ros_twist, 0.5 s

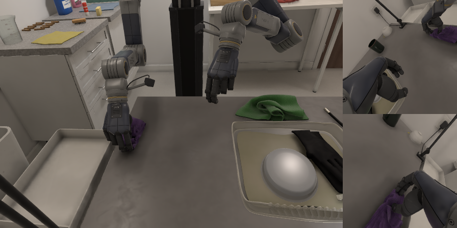R 577 -152 777, 0 0 -100, 99 13 0, 27, tips 14 18 124, 23 61 125, 6 59 125, -10 40 66, -22 39 59. L 468 120 892, 0 0 -100, -94 34 0, 36, tips 15 -22 124, 24 -72 125, 6 -72 126, -10 -41 66, -21 -39 59. Base. Camera 1062 78 1267, -79 -14 -60, -11 99 -8

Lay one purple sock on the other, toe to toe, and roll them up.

right_twist: {linear: {x: 0.000, y: 0.000, z: 0.000}, angular: {x: 0.00, y: 0.00, z: 0.00}}
right_gripper: {position: 0.018}
right_thumb: {thumb_x: 0.000, thumb_y: 0.000, thumb_z: 0.000}
right_index: {index_x: 0.000, index_y: -0.016, index_z: 0.000}
right_middle: {middle_x: 0.000, middle_y: -0.015, middle_z: 0.000}
right_ring: {ring_x: 0.000, ring_y: 0.000, ring_z: 0.000}
right_little: {little_x: 0.000, little_y: 0.000, little_z: 0.000}
left_twist: {linear: {x: 0.000, y: 0.000, z: 0.000}, angular: {x: 0.00, y: 0.00, z: 0.00}}
left_gripper: {position: 0.036}
left_thumb: {thumb_x: 0.000, thumb_y: 0.000, thumb_z: 0.000}
left_index: {index_x: 0.000, index_y: 0.000, index_z: 0.000}
left_middle: {middle_x: 0.000, middle_y: 0.000, middle_z: 0.000}
left_ring: {ring_x: 0.000, ring_y: 0.000, ring_z: 0.000}
left_little: {little_x: 0.000, little_y: 0.000, little_z: 0.000}
cmd_vel: {linear: {x: 0.000, y: 0.000}, angular: {z: 0.000}}
